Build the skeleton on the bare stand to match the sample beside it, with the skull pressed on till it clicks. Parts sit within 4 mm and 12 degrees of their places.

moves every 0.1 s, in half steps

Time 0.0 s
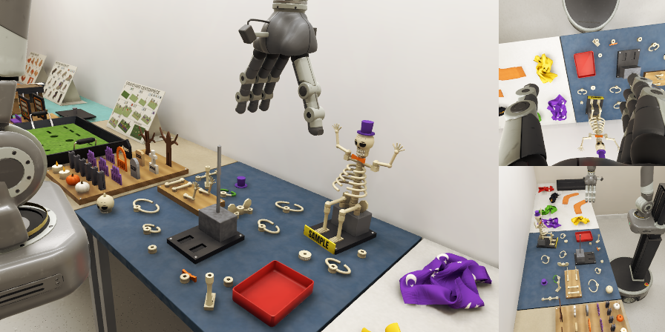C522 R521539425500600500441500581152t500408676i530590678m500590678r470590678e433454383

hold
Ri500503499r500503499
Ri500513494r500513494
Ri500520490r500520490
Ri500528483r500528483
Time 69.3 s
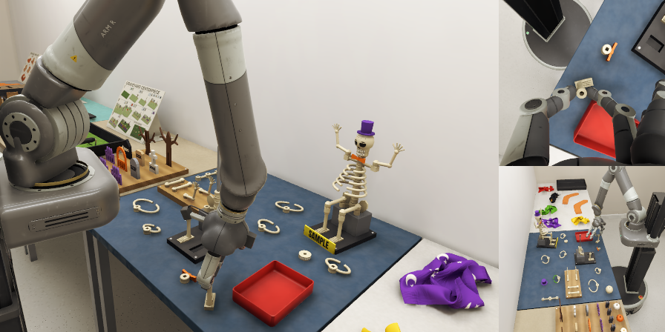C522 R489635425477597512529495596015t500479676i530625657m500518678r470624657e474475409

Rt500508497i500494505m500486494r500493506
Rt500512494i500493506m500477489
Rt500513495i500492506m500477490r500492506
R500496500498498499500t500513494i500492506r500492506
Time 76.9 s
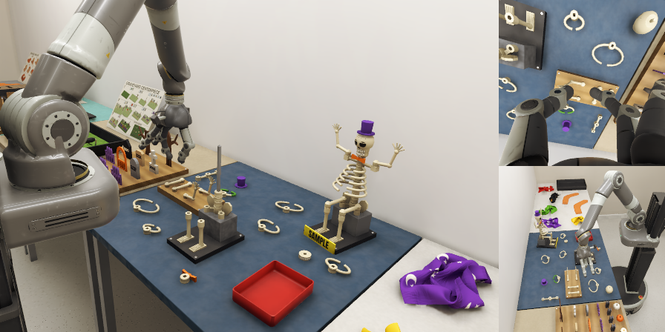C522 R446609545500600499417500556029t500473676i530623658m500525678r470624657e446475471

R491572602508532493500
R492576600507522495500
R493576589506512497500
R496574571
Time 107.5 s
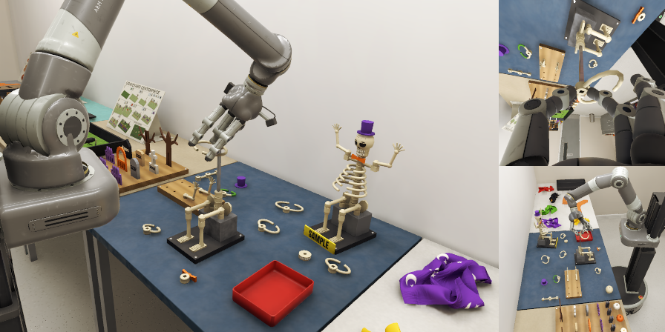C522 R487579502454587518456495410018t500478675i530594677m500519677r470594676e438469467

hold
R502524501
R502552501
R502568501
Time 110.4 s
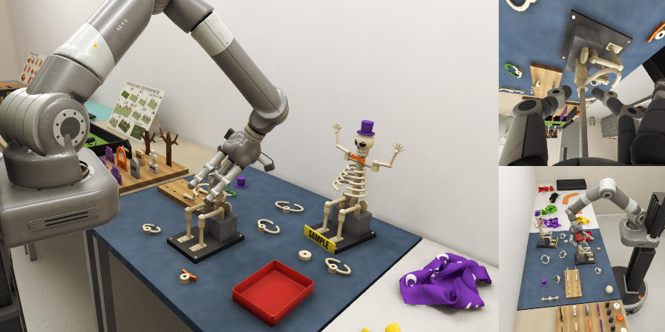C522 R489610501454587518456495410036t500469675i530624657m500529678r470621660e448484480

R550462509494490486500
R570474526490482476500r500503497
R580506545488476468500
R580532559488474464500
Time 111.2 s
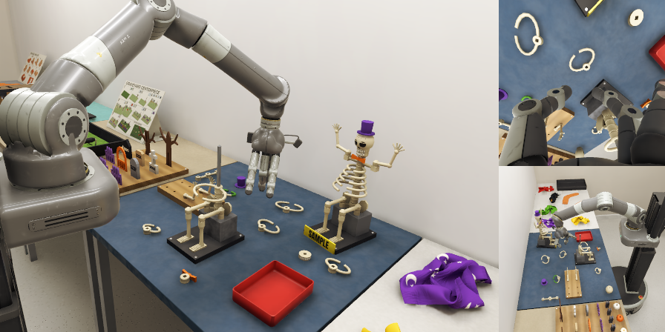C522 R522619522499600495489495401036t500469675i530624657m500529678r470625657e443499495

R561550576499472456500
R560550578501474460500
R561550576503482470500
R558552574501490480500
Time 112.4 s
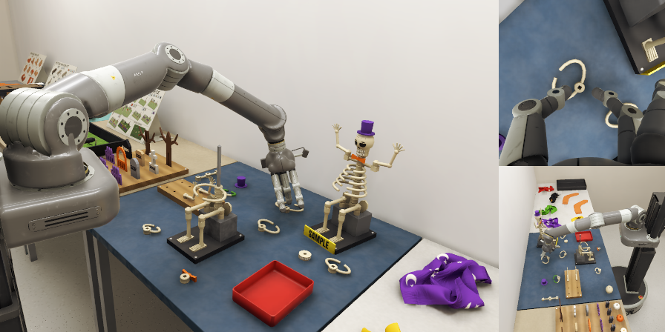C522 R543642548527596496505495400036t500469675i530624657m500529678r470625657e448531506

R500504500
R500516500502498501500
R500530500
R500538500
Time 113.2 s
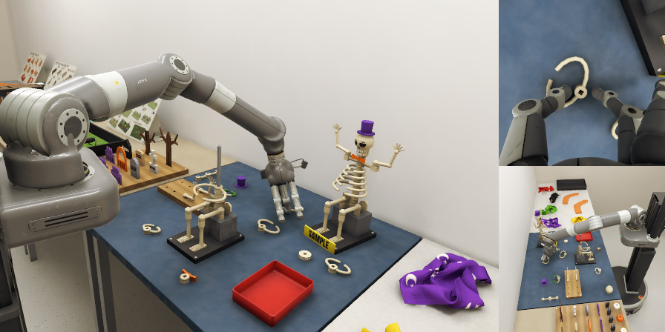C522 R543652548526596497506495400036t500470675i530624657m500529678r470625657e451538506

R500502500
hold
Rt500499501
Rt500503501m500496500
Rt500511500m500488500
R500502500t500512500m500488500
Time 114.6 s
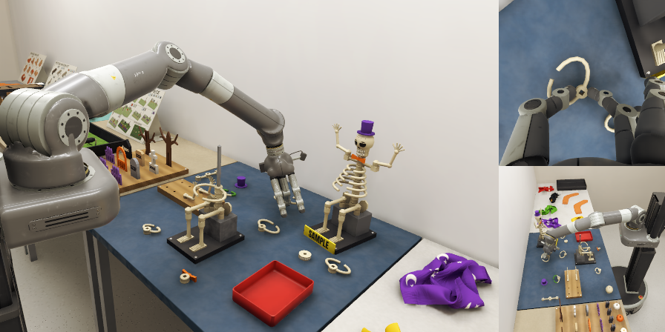C522 R541643547526596501518496402019t500478676i530612667m500520678r470611667e447528506

R460418490500446500500t500510496i500492505m500485494r500492505e484388471
R459428487497444501500t500511496m500482493r500492505e492396460
R459436487497444501500t500513495i500493504m500480492r500492505e500406454
R456436490499444502500t500514495m500478491r500492504
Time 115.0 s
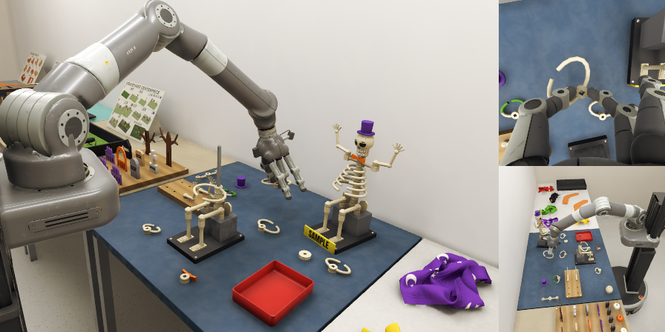C522 R532626545525596511557495418018t500478675i530604672m500519677r470601673e445503497

R454436489499444502500
R455438487499444502500i500497501
R454442489499444502500r500498501
R452442488499444502500i500498501
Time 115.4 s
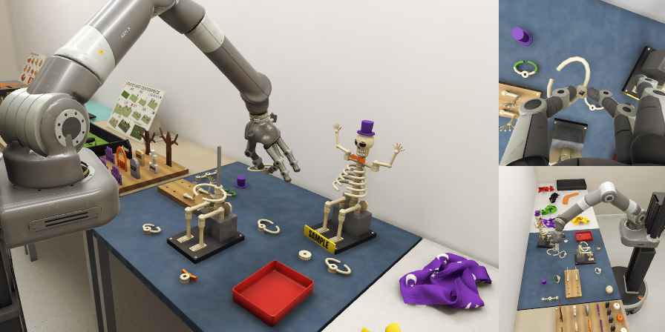C522 R521613543518596521587495450018t500478675i530598675m500519677r470596676e445486484

R452440488499444502500i500497501
R452440488499444502500
R455440487498444504500
R455440487498444504500
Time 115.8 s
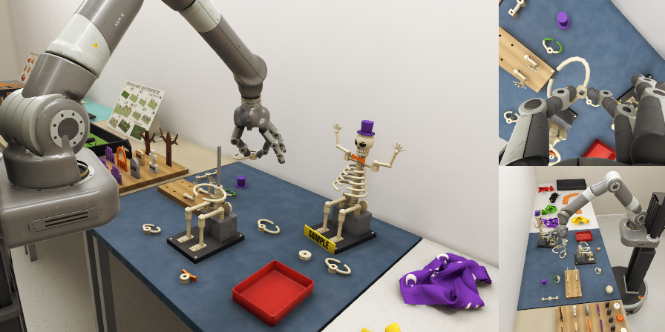C522 R510599541507596526600494493018t500478675i530595676m500519677r470595676e445474470

R454442484499444502500
R454442480499444502500
R455442474498444504500
R457446470498444504500
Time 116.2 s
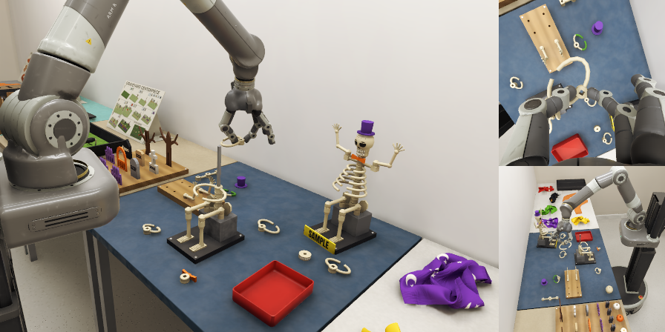C522 R499586536496596526593494536018t500478675i530595676m500519677r470595676e443467459

R461448463499444502500
R465452456499444502500
R470460445498444504500
R478466436496444503500
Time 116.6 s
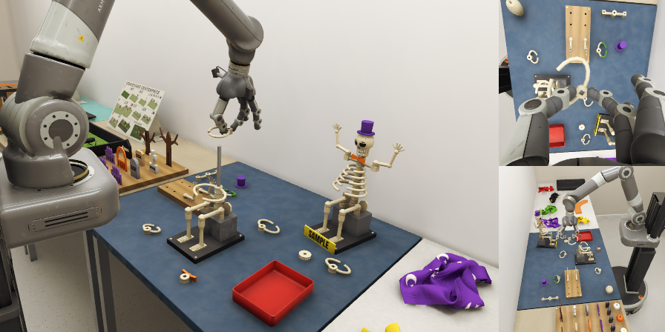C522 R491576528487596523573494568018t500478675i530595676m500519677r470595676e440461449

R485476426496444503500
R492484418498446504500
R494490415498454504500
R496498418497466501500
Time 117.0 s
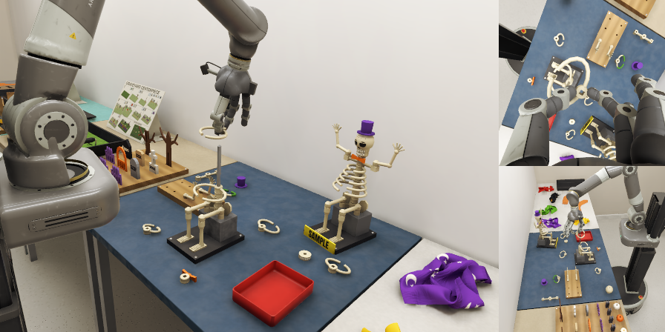C522 R487571509478596514534494594018t500478675i530595676m500519677r470595676e438458441

R496514448497482501500
R500530479
R504526497t500512495i500499501m500482493r500499500
Rt500507497i500498501m500489496
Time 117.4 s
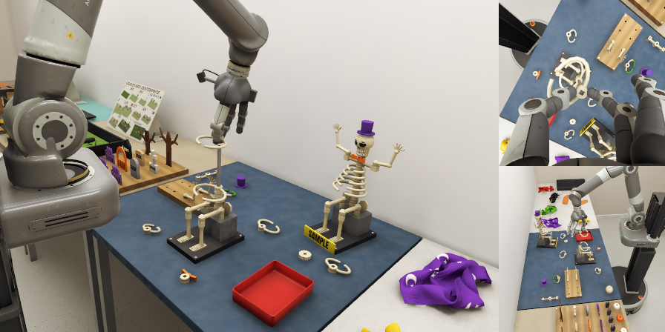C522 R487575502476597511526495596018t500478675i530595676m500519677r470595676e438458439

Rt500506498m500492497r500499500
Ri500499500
hold
R500502500501498503500m500491497
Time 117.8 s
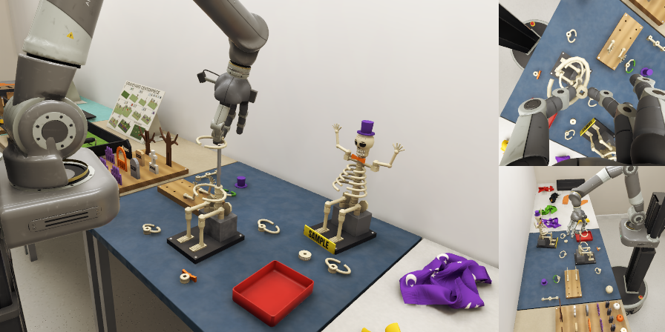C522 R487575502477597511527495596019t500478675i530593677m500520677r470594676e438458439

R499504497501496503500
R499508497
R498510499
R500510500
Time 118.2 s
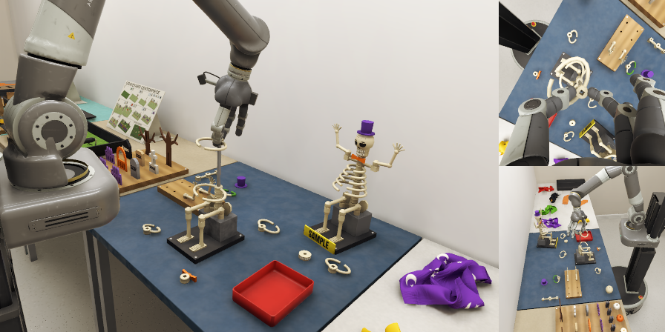C522 R487577502475596511525495597019t500478675i530594677m500520677r470594676e439458440

R500510500
R500510500
R500508500
R500504500
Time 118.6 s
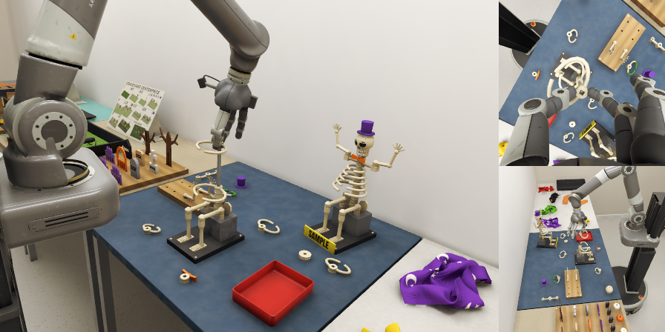C522 R487579502475596511525495597019t500478675i530594677m500520677r470594676e440459441

hold
hold
R500530500
R500560500
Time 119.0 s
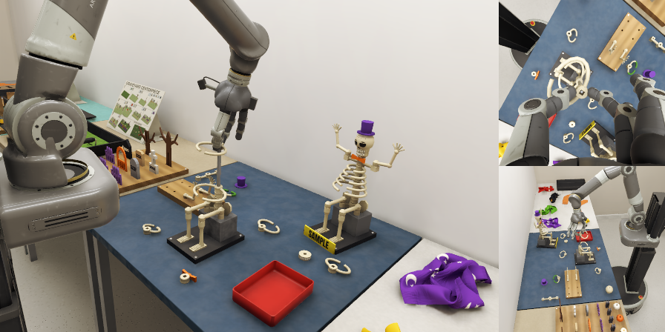C522 R487582502475596511525495597019t500478675i530594677m500520677r470594676e441459442

R500578500t500507498i500501500m500489497r500501500
R500584500t500508497m500487496
R500582500t500510497m500485495
R500576500t500512496m500483494
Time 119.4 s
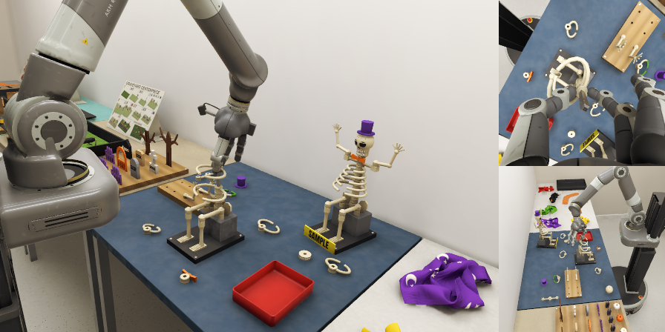C522 R487600502475596511525496597018t500478675i530595676m500520678r470595676e450465448

R501558498t500513495m500481492e523520524
R499536497503500499500t500514494m500478491e514514517
R498516499
Rt500512496m500482493
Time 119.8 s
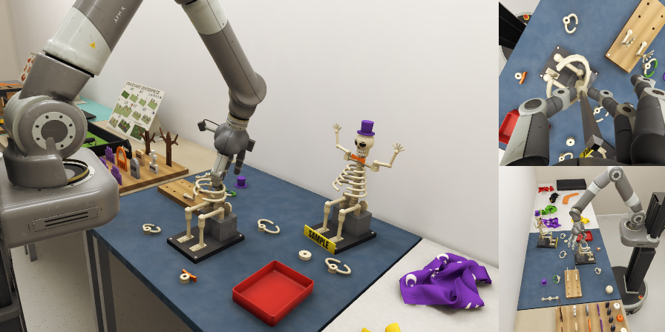C522 R487609502475596512525495597018t500479675i530595676m500520678r470595676e454468452

R500500500t500507498i500499500m500489496r500499500
Rt500505498m500491497
Rt500504499m500493498
Rt500502499i500501500m500497499r500501500
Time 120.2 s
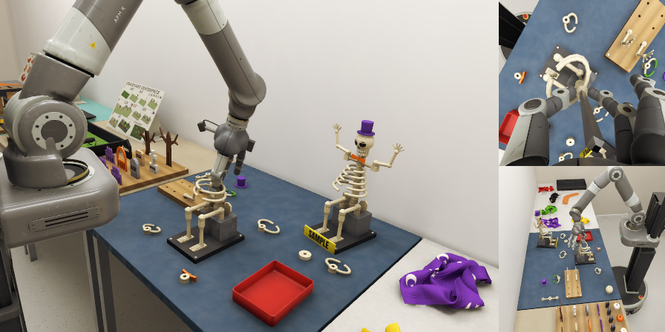C522 R487609502475596512525495597019t500478675i530594677m500520678r470594677e454468452

Rt500500499m500501500
Rt500498500m500502500
Rt500497500m500503500
Rt500496500m500503500
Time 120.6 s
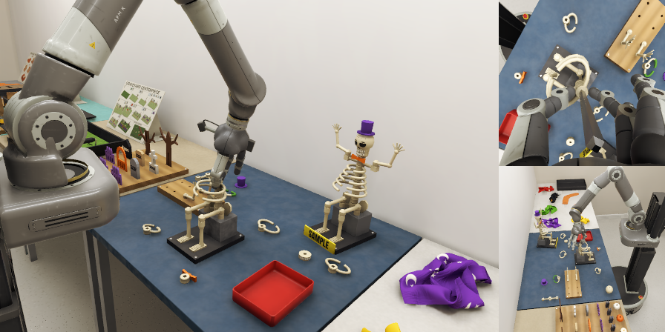C522 R487609502475596512525495597024t500476675i530595677m500523678r470595676e454468452

Rt500493500i500514492m500506500r500514492
Ri500522487r500520488
Ri500523485r500520487
Ri500515489m500502500r500515490
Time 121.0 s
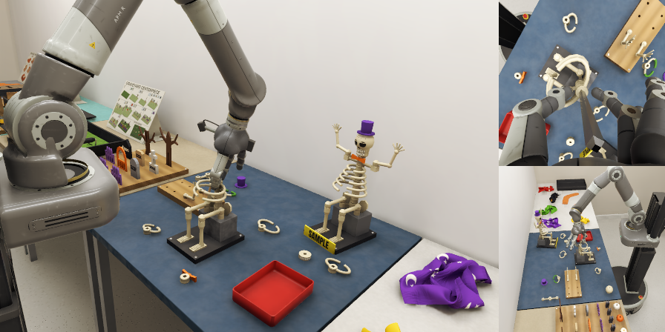C522 R487609502475596512525495597035t500470675i530616664m500528678r470614665e454468452

Ri500509492r500510493
Ri500506495r500507494
R503496499r500504496
R512482499
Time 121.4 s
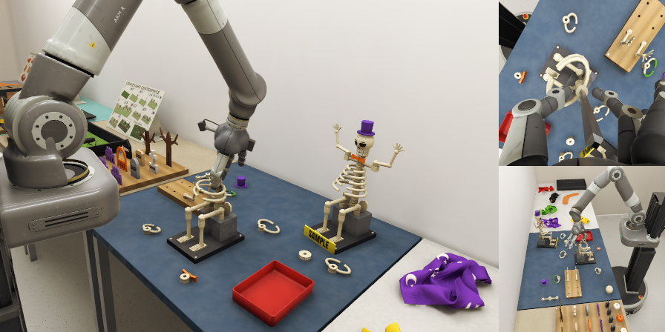C522 R487608502475596512525495597036t500469675i530624657m500529678r470623658e454468452

R523466503498502499500
R546468520497506494500
R563484539497512489500r500501500
R570524542495514484500
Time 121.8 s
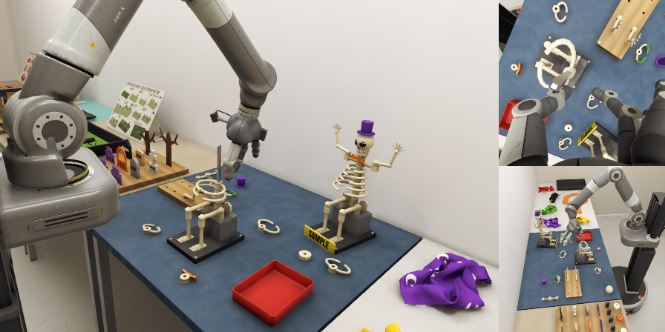C522 R499604507482598511531495595036t500469675i530624657m500529678r470625656e454468453

R569562537494516481500
R561582526493518480500
R556590519493518480500
R553592515494516481500
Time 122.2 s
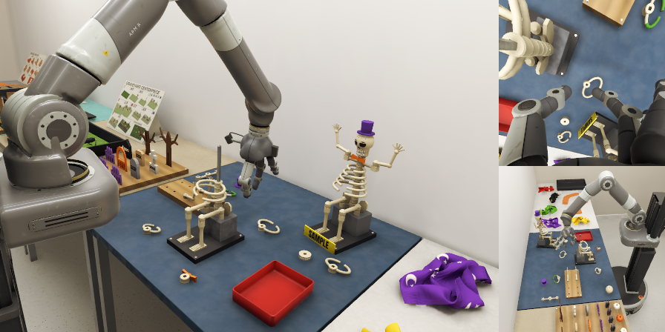C522 R512622513495600506543496590037t500469675i530624657m500529678r470625657e460480466

R551590511495514484500
R541584508498508487500
R528572506
R515556501
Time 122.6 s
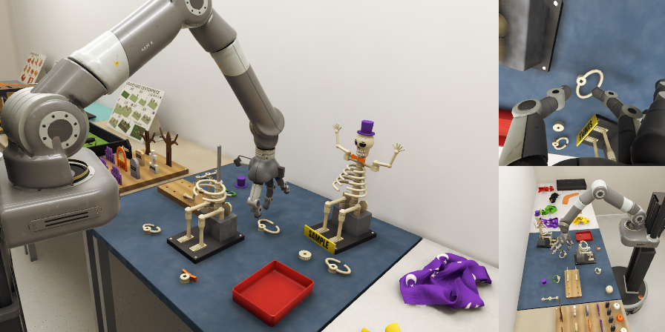C522 R521639514502600504547496588037t500469675i530624657m500529678r470625657e467493476

R504540500501500498500
R498520499
R498506499
hold
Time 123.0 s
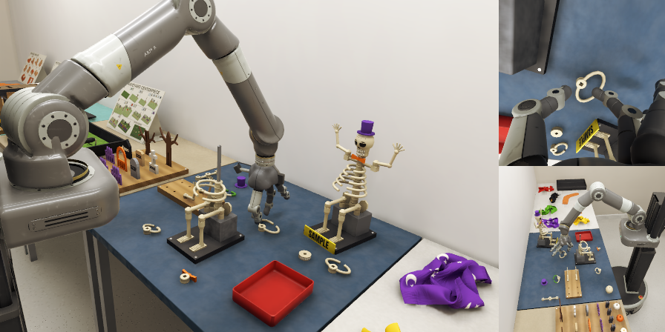C522 R521643514502600504547495588037t500469675i530624657m500529678r470625657e469496477

hold
R502516501
R502530501
R502536501
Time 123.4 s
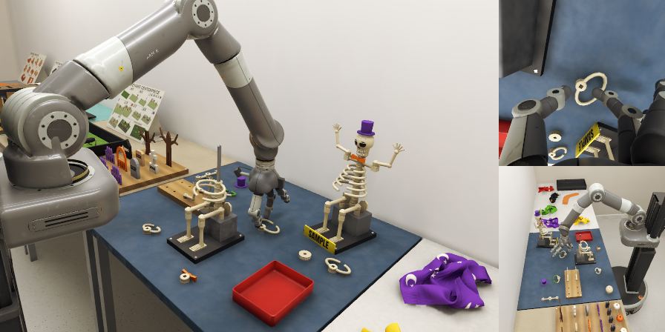C522 R521647515502600504547495588037t500469675i530624657m500529678r470625657e470499478

R500534500503502499500
R500526500
R501518498500500500500
hold
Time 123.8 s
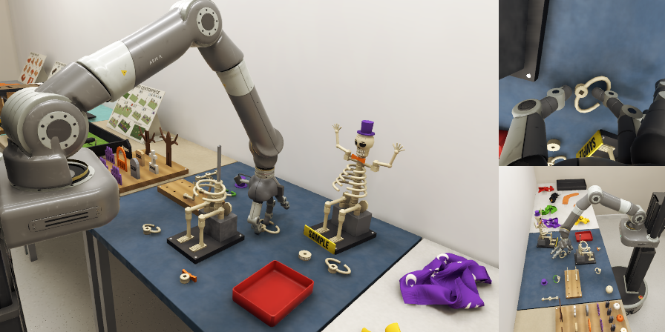C522 R521653514502600504548495588036t500469675i530624657m500529678r470625657e472503479

R500502500
hold
Rt500499501
Rt500503501m500496500
Rt500511501m500488500
Rt500511500m500488500
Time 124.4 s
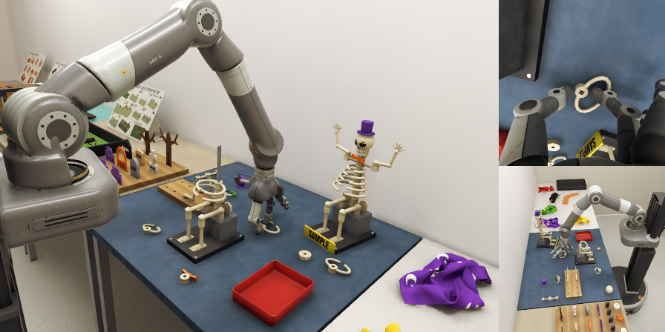C522 R521653514502600504548495588030t500472676i530624657m500525678r470625657e472503479

Rt500502499m500497499
Rt500507497i500497503m500490496r500498502
Rt500512495i500493506m500482492r500494505
R500496500t500516495i500493506m500477491r500491508
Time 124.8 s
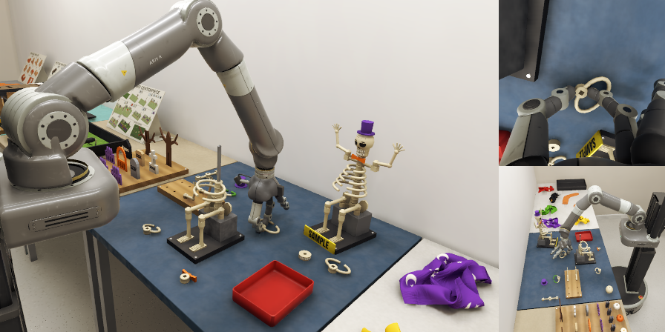C522 R521653514502600504547495588019t500477675i530622659m500519677r470623659e472503479

R500474500500506500500i500492506r500492507
R500450500500516500500t500514495i500492506r500492506e473466499
R498430499500532500500i500492506r500492506e456454501
R496422500500548500500i500492505r500494504
